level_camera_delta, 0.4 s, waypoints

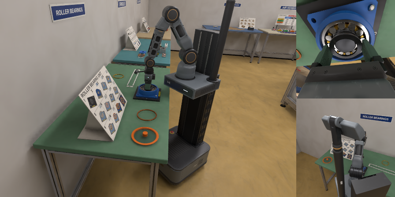R 29 602 1290, 0 100 0, 11 0 99, 83. Base. Camera 677, 2 49 87, 100 -5 0

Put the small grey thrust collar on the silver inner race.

R499515500500500500488 B500500500
